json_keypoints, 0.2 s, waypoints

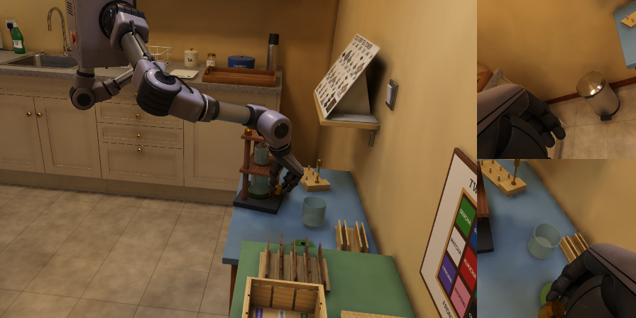R 384 -600 217, -25 10 -96, 96 -6 -26, 18, tips 15 29 124, 22 62 126, 5 61 125, -12 43 56, -28 40 51. L 346 284 250, 3 5 -100, -100 2 -2, 31, tips 15 -24 125, 23 -70 125, 5 -69 125, -11 -40 66, -27 -37 59. Base. Camera -260 -1505 792, 44 80 -40, 88 -46 5
{"right": {"points": [414.8, -611.7, 332.3, 366.3, -598.7, 221.7, 402.6, -601.0, 212.0], "thumb": [14.6, 29.1, 124.1], "index": [21.8, 62.2, 125.6], "middle": [5.0, 61.3, 125.2], "ring": [-11.8, 42.8, 56.1], "little": [-27.7, 40.1, 51.0]}, "left": {"points": [343.3, 277.9, 369.8, 321.1, 284.5, 249.4, 371.6, 283.5, 250.7], "thumb": [15.0, -23.9, 124.7], "index": [22.5, -69.7, 125.4], "middle": [5.0, -69.3, 124.8], "ring": [-11.3, -40.0, 65.8], "little": [-27.0, -37.4, 59.1]}, "base": [0.0, 0.0, 0.000]}

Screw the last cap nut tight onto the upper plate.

{"right": {"points": [422.5, -601.8, 339.2, 380.7, -589.3, 226.8, 403.6, -590.8, 220.6], "thumb": [17.9, 48.1, 118.0], "index": [20.8, 51.9, 122.6], "middle": [5.0, 53.9, 122.0], "ring": [-11.6, 42.3, 56.2], "little": [-27.2, 39.0, 52.2]}, "left": {"points": [342.5, 279.7, 370.6, 321.2, 285.1, 249.9, 371.7, 283.7, 251.6], "thumb": [15.0, -23.8, 124.7], "index": [22.6, -68.8, 125.4], "ring": [-11.6, -40.6, 65.4], "little": [-27.4, -37.2, 58.4]}, "base": [-0.2, -0.2, 0.001]}
